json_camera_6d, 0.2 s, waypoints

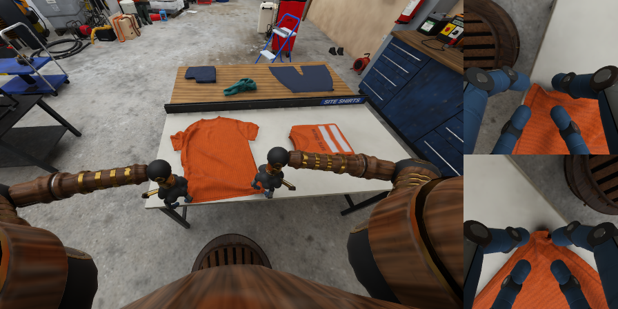R 176 171 821, 0 57 82, -99 9 -6, 45, tips 0 -32 179, 32 0 179, 0 32 179, -32 0 179. L -261 219 787, 0 57 82, -93 -30 20, 44, tips 0 32 179, 32 0 179, 0 -32 179, -32 0 178. Base. Head -5 55. Camera 836, 0 -57 -82
{"right": {"position": [0.176, 0.171, 0.821], "rotation": [0.105, 0.818, -0.566, -0.994, 0.085, -0.061], "gripper": 0.045, "thumb": [0.000, -0.032, 0.179], "index": [0.032, 0.000, 0.179], "middle": [0.000, 0.032, 0.179], "ring": [-0.032, 0.000, 0.179]}, "left": {"position": [-0.261, 0.219, 0.787], "rotation": [-0.363, 0.764, -0.534, -0.932, -0.300, 0.204], "gripper": 0.044, "thumb": [0.000, 0.032, 0.179], "index": [0.032, 0.000, 0.179], "middle": [0.000, -0.032, 0.179], "ring": [-0.032, 0.000, 0.178]}, "base": [0.000, 0.000, 0.000], "head": [-0.087, 0.958]}

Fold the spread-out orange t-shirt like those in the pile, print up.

{"right": {"position": [0.167, 0.150, 0.805], "rotation": [0.105, 0.821, -0.561, -0.994, 0.088, -0.058], "gripper": 0.045, "thumb": [0.000, -0.033, 0.178], "index": [0.032, 0.000, 0.179], "middle": [0.000, 0.032, 0.179], "ring": [-0.032, 0.000, 0.179]}, "left": {"position": [-0.269, 0.193, 0.775], "rotation": [-0.330, 0.773, -0.542, -0.944, -0.273, 0.187], "gripper": 0.044, "thumb": [0.000, 0.032, 0.179], "index": [0.032, 0.000, 0.179], "middle": [0.000, -0.032, 0.179], "ring": [-0.032, 0.000, 0.178]}, "base": [0.000, 0.000, 0.000], "head": [-0.089, 0.959]}
